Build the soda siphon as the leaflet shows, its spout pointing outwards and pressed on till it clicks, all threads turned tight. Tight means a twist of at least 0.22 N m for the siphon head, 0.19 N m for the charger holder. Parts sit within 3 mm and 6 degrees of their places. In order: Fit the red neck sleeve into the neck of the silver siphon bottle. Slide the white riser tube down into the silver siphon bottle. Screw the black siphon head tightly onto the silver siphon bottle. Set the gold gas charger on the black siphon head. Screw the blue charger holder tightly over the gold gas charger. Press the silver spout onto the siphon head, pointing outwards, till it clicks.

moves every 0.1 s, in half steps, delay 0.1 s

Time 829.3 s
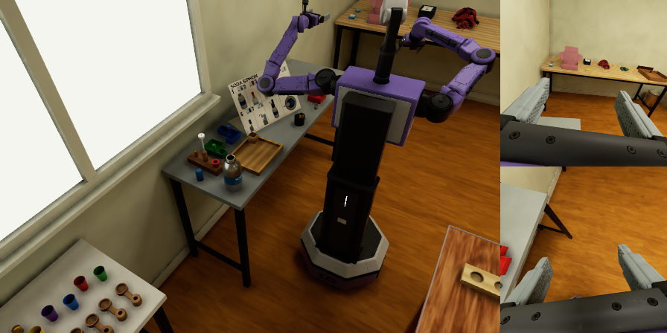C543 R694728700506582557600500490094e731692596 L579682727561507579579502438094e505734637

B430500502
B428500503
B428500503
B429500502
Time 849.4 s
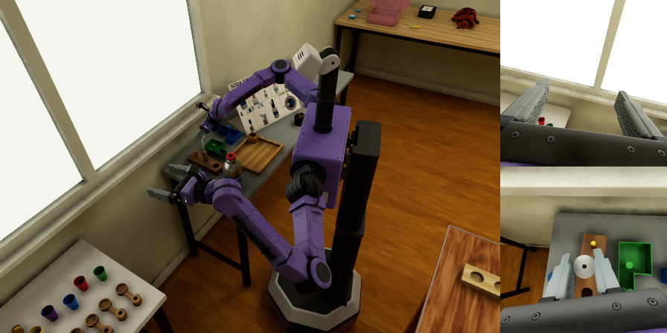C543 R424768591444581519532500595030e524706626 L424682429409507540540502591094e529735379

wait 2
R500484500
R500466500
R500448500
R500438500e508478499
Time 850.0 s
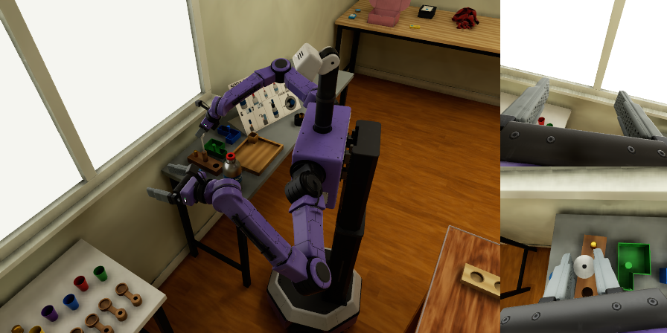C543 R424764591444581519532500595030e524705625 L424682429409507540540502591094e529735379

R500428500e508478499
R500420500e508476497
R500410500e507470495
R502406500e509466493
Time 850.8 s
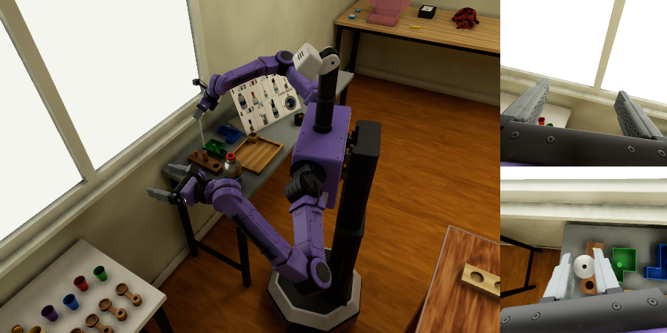C543 R426736590444581519532500595030e527695624 L424682429409507540540502591094e529735379

R596448449505494495500e544466510
R608454443505490495500e548470512
R611456441503488496500e550474512
R611456439503486496500e552472509
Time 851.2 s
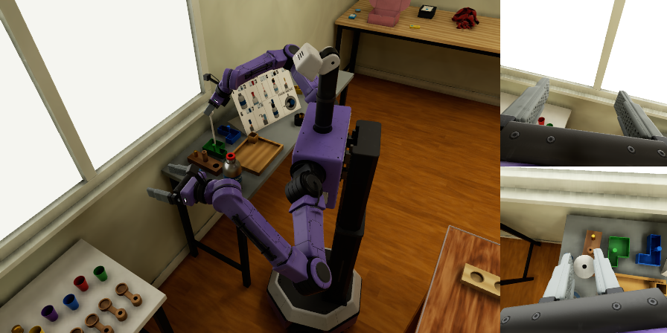C543 R445726580444581519527496596030e537688626 L424682429409507540540502591094e529735379

R608454435502482498500e549474508
R606454432500480498500e547476506
R603454426496480499500
R598456420494480499500
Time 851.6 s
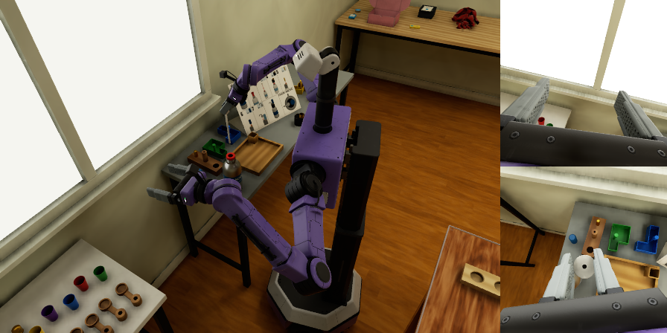C543 R461719570443581514517495598030e543685627 L424682429409507540540502591094e529734379

R592462415494480501500
R582470415494482501500
R565482425494486501500
R545490442
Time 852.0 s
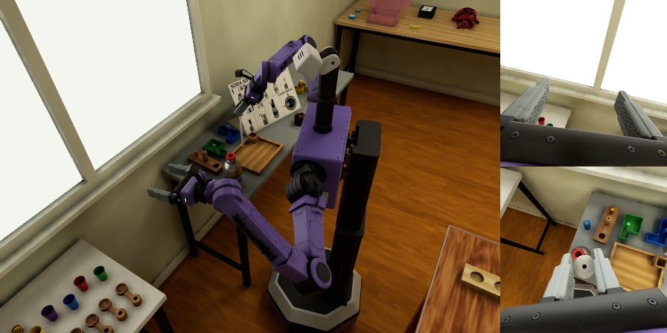C543 R476712556441581505506499600030e549680626 L424682429409507540540502591094e529735379

R524496465
R510500485498498500500
hold
hold
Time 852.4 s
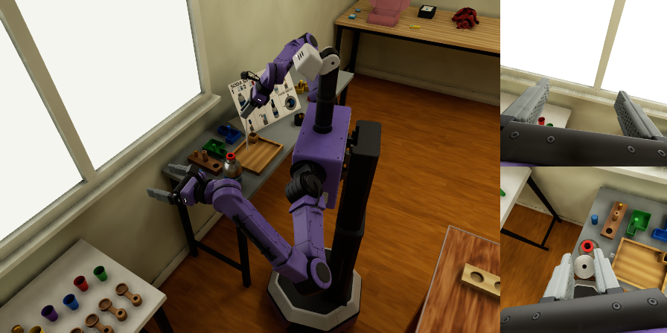C543 R481711550441581502504500600030e550676624 L424682429409507540540502591094e529735379

hold
R484502500e484506500
R466504500
R444506501
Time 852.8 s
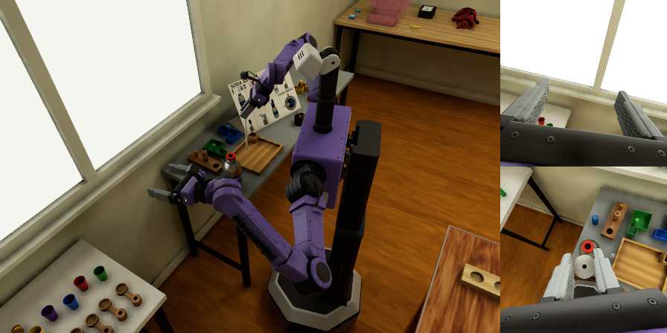C543 R478712550441581502504500600030e548677624 L424682429409507540540502591094e529735379

R434508503500500498500
R428508503
R430510505
R442516504
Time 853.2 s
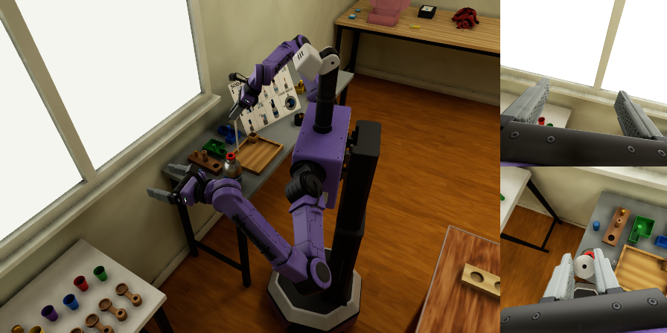C543 R468713550442581502504500600030e543677622 L424682429409507540540502591094e529735379

R456524502
R474532501e478518501
R488540502
R498552500
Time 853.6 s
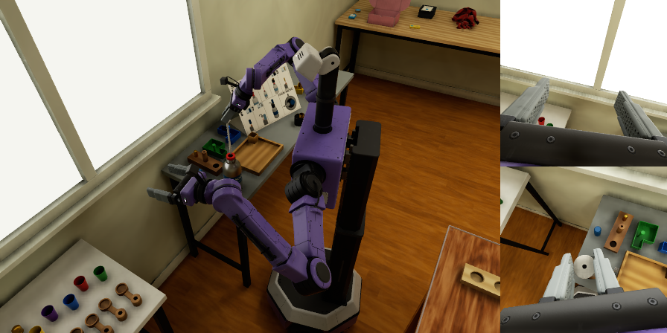C543 R461717551442581502504500600030e538679620 L424682429409507540540502591094e529735379

R502568500
R502582500
R500594500e479532511
R500598500e475536511
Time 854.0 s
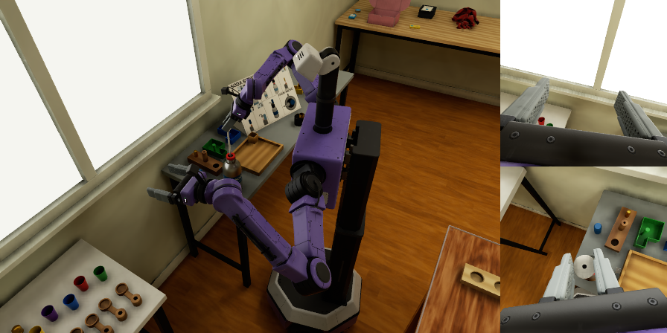C543 R461729551441581502504500600030e535683622 L424682429409507540540502591094e529735379

R500600500e475538509
R502600500e475536507
R502596500e474536505
R502584500e478532503
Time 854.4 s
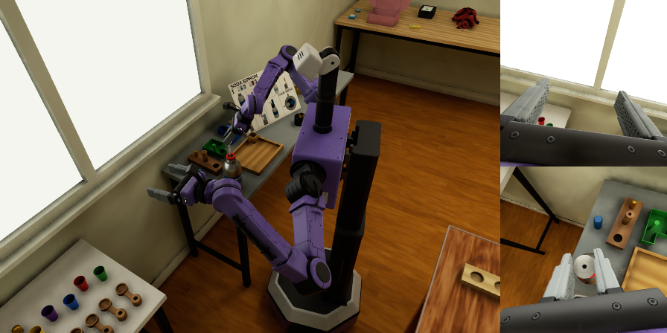C543 R460747551442581502504500600030e531689623 L424682429409507540540502591094e529735379

R502570500e480528501
R502556500e484524500
R500548500
R500542502
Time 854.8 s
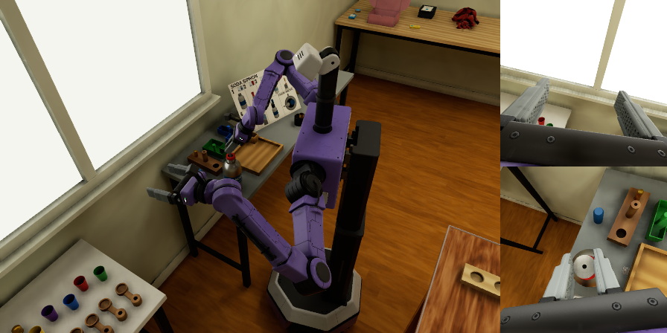C543 R461759551442581502503500600030e527694624 L424682429409507540540502591094e529734379

R500536500
R502522500
hold
hold
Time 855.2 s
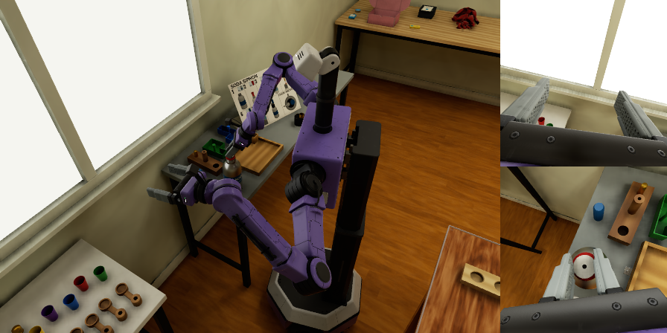C543 R461765551441581502503500600030e525697623 L424682429409507540540502591094e529735379

hold
hold
R500502500500500498525
hold
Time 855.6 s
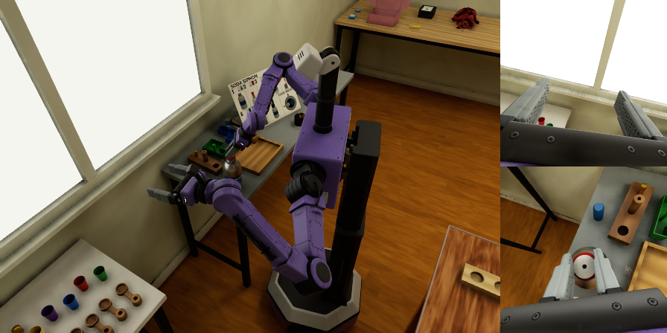C543 R461765551441581502503500600030e525697623 L424682429409507540540502591094e529735379

hold
hold
hold
hold
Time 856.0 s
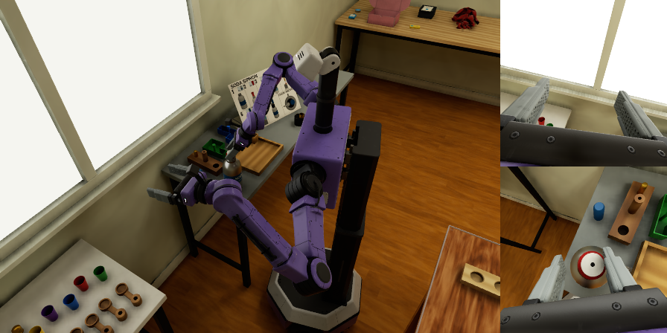C543 R461764550442581502503500600055e525696623 L424682429409507540540502591094e529735379

R498502498
R497502494
R499500492
R499498492
R499496494
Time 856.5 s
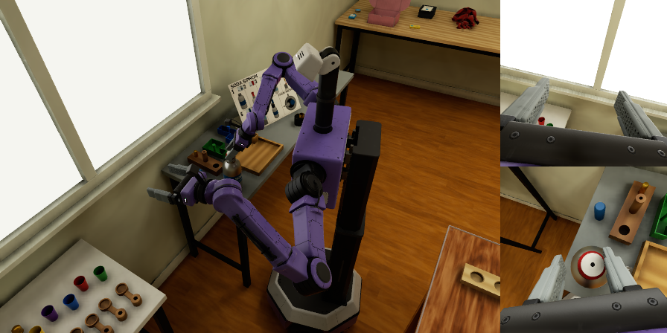C543 R461764549442581502503500600055e524696622 L424682429409507540540502591094e529735379

R500492498
R500488500
R500488500
R500492500
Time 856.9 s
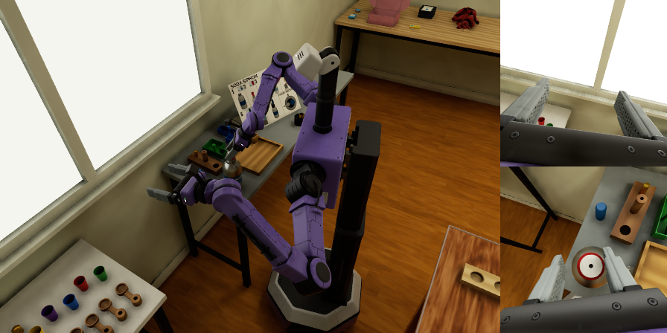C543 R461763549442581502503500600055e524695622 L424682429409507540540502591094e529735379

hold
R500498500
hold
hold
R512482500
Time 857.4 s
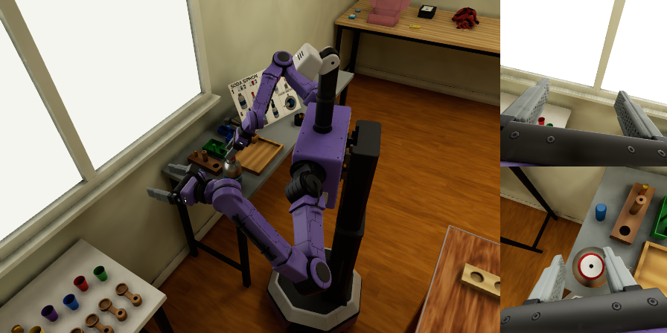C543 R461762549442581502503500600055e525695622 L424682429409507540540502591094e529735379

R526464501e521486509
R539444505498502500500e536478515
R546438512496504499521e547478520
R541444537491510495500e565490536
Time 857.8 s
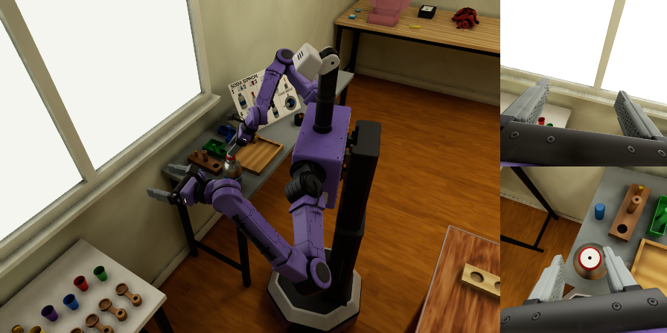C543 R465756549442581502504501600055e528693623 L424682429409507540540502591094e529735379

R535458566487516492500e583510550
R527478597482524488500e599536562
R522496618480530486500e607556562
R519514627478534485500
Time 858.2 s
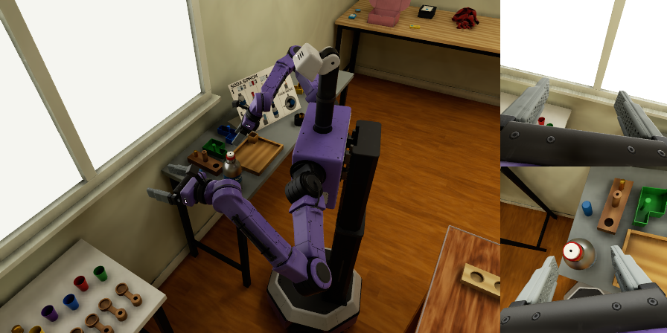C543 R471749561446584501514508599076e541693631 L424682429409507540540502591094e530735380

R519526627476536483500
R520532620478538483500
R523536614478538483500
R526538607480540485500
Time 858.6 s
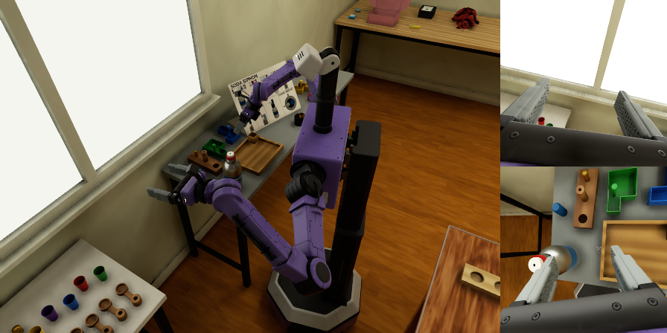C543 R474753582454589499536520591076e559705639 L424682429409507540540502591094e529735379

R528540603480540485500
R531542597482542484500
R532542591482542484500
R536542586484542486500
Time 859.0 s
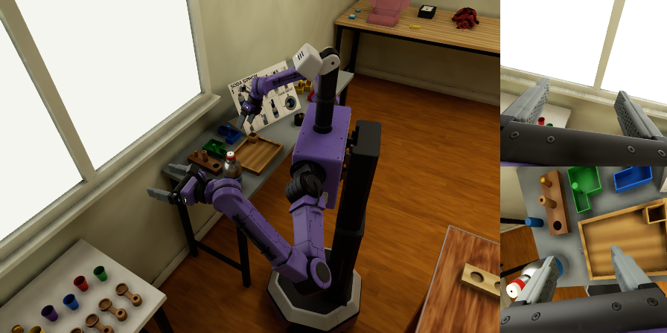C543 R479760600462592498558526577076e572714641 L424682429409507540540502591094e529735379

R539540582484542486500
R541540579486542486500
R542540577486542486500
R544540573488542485500
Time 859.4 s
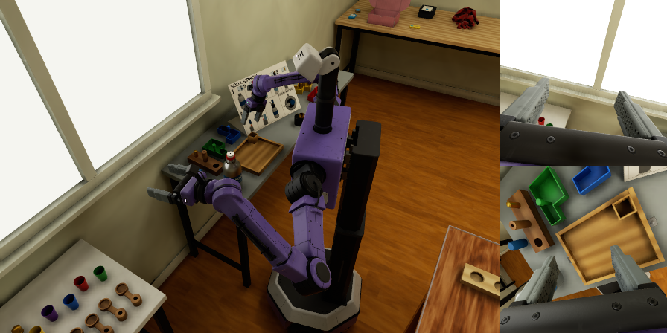C543 R486767614469595497578527557076e582721640 L424682429409507540540502591094e529735379

R548538570488542485500
R549538568488544487500
R553536566490544487500
R555536565492544487500e540514485
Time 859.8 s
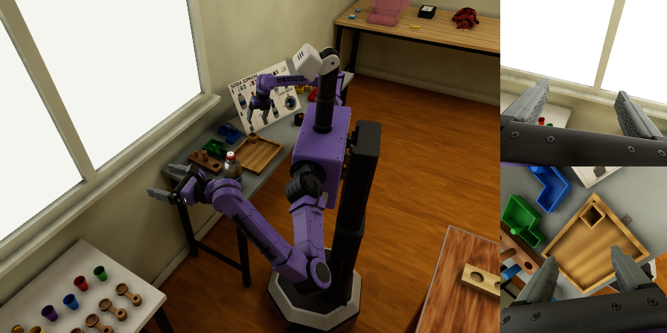C543 R494774626476597497592524533076e589727638 L424682429409507540540502591094e529735379

R557534563492544487500e540514483
R561534565492546487500
R563532562492546489500
R567532562494544489500
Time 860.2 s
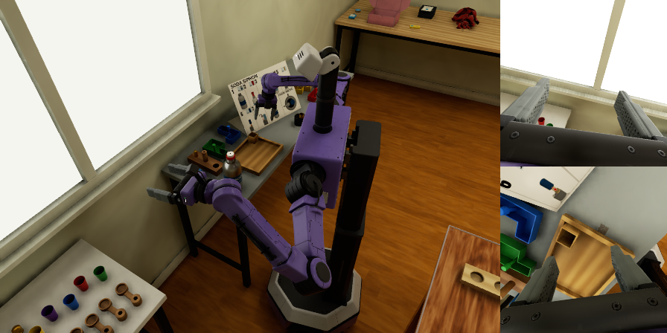C543 R504780638482598497598518506076e596730635 L424682429409507540540502591094e529734379

R570530559494544489500
R574528559496544488500
R579528560496546488500
R585526561498546488500
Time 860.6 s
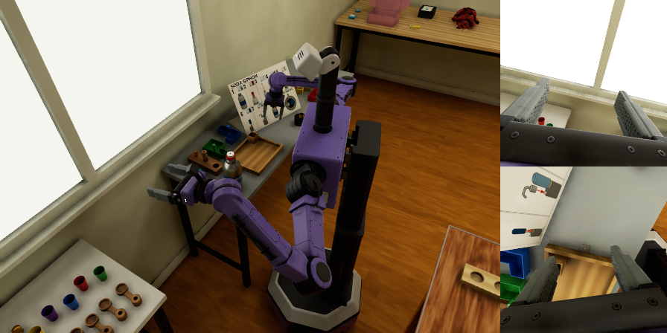C543 R518786649489599498596510475076e605734629 L424682429409507540540502591094e530734380

R589522563498546488500
R597520566498546488500
R602514567499544490500
R606510567501540490500
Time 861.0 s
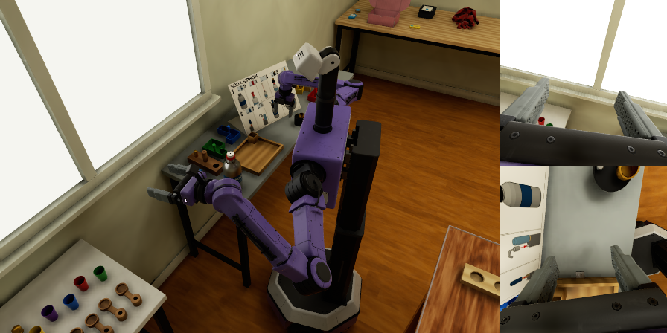C543 R532789659494600499588504452076e610735625 L424682429409507540540502591094e530734380

R603504563501536492500
R588502553501528494500
R564498540501520496500e514508484
R535498524
